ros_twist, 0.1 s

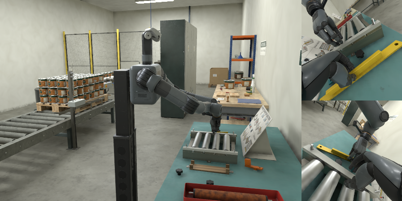R 512 192 99, -1 6 -100, 16 99 5, 33, tips 17 22 124, 26 71 124, 6 72 125, -13 41 67. L 519 336 34, 0 0 -100, -13 99 0, 6, tips 17 -38 122, 25 -60 124, 6 -60 124, -14 -43 57. Base. Camera 354 -1619 666, -17 97 -19, 99 17 -1

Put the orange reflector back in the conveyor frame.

right_twist: {linear: {x: 0.082, y: -0.209, z: 0.008}, angular: {x: -0.04, y: -0.01, z: -0.32}}
right_gripper: {position: 0.032}
right_thumb: {thumb_x: 0.000, thumb_y: 0.000, thumb_z: 0.000}
right_index: {index_x: 0.000, index_y: 0.000, index_z: 0.000}
right_middle: {middle_x: 0.000, middle_y: 0.000, middle_z: 0.000}
right_ring: {ring_x: 0.000, ring_y: 0.000, ring_z: 0.000}
left_twist: {linear: {x: -0.008, y: -0.006, z: 0.182}, angular: {x: -0.01, y: 0.01, z: 0.08}}
left_gripper: {position: 0.000}
left_thumb: {thumb_x: 0.000, thumb_y: 0.000, thumb_z: 0.000}
left_index: {index_x: 0.000, index_y: 0.000, index_z: 0.000}
left_middle: {middle_x: 0.000, middle_y: 0.000, middle_z: 0.000}
left_ring: {ring_x: 0.000, ring_y: 0.000, ring_z: 0.000}
cmd_vel: {linear: {x: 0.000, y: 0.000}, angular: {z: 0.00}}
